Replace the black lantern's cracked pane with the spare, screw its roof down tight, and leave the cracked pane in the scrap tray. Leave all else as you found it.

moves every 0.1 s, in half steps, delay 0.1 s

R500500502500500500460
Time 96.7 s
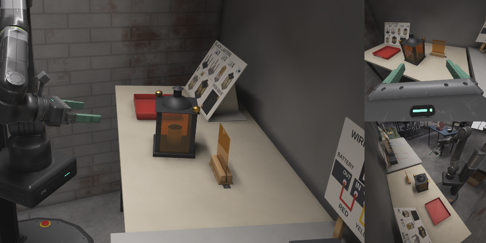C525 R446622518580525554557495418110e384547557

R517488506493502507460
R544470511482506516460
R566464514471512524500
R578470511461518531460
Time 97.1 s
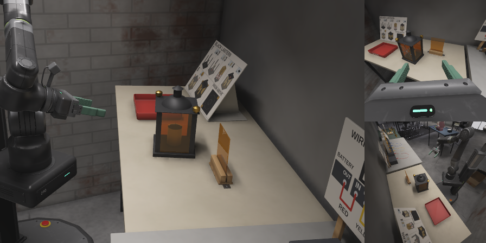C525 R455618519579540547554491417070e380546568

R580478508458520533472
R577482507458520533500
R579484506458522531500
R582484512459522527500
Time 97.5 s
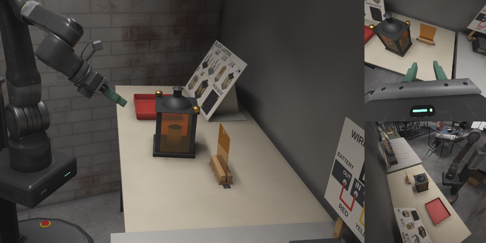C525 R472614521569570518546477414042e370547576

R587482520464520522500
R598482530476518517500
R606484545489516509500
R606488560504510501500
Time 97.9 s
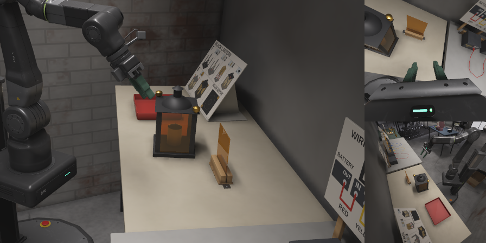C525 R496609530559580495538467413042e376546569

R599492568514506502500
R590498576518504516500
R581506585518504532500
R570514592512506545500
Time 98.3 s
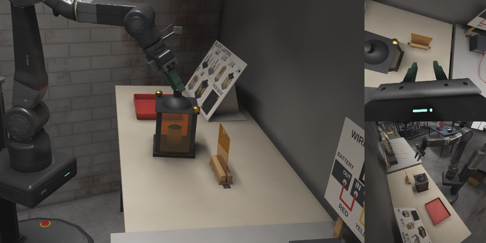C525 R514609545548587503538482409042e396547567

R556522598506506552500
R545528601500506552500
R536536596498506549500
R525548586497504539500
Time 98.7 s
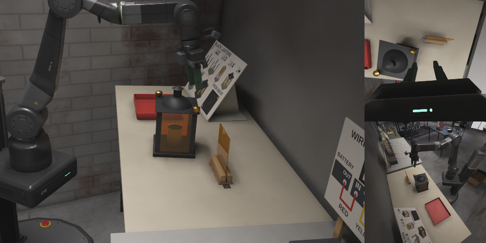C525 R525615567512599502537498407042e425556572

R512554565495502525500
R502544536497500510500
R497530510
R498516498
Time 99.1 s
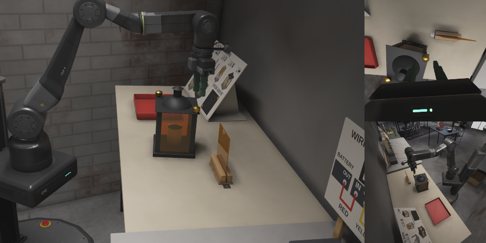C525 R526625576500600499536499407042e434560577

R498508498
hold
hold
hold
hold
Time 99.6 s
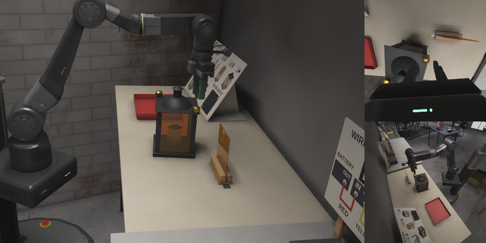C525 R527627576500600500536500407042e434560577

hold
R496496499
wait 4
R496498499
hold
hold
hold
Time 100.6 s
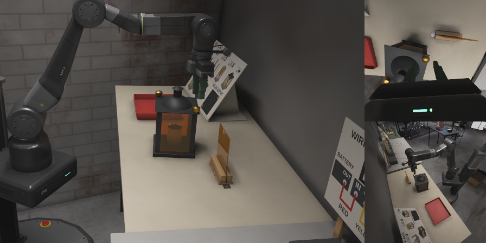C525 R526626576500600500536500407042e434560577

R496516497
R493536495
R494546497
R496544499
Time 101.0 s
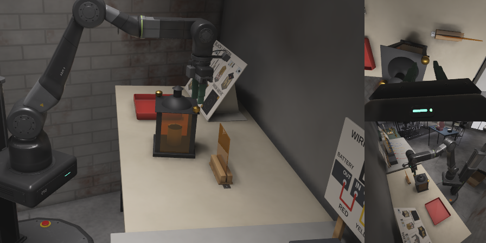C525 R526633575500600500536500407042e434560577

R496540499
R496532499
R496518499
R498504500
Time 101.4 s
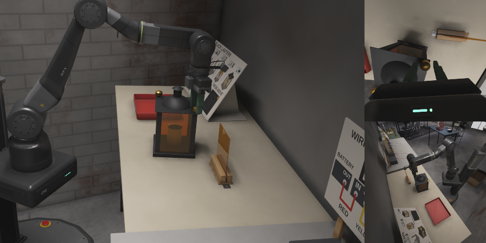C525 R526640575500600500536500407042e435561577

hold
R498498500500500500460
R498498498500500500460
R498498498500500500460
hold
R496498499500500500468
